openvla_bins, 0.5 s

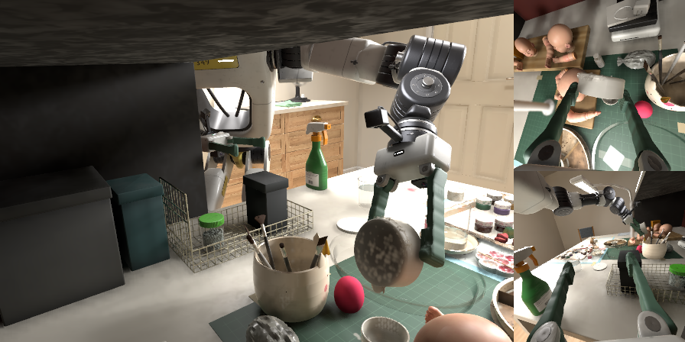R -25 -72 988, 77 14 -62, -63 24 -73, 106. L 185 107 447, -29 88 -38, -47 22 86, 82. Camera 377, -5 -96 -27

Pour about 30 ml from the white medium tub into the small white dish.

128 128 128 128 128 128 219 128 142 131 129 129 127 143
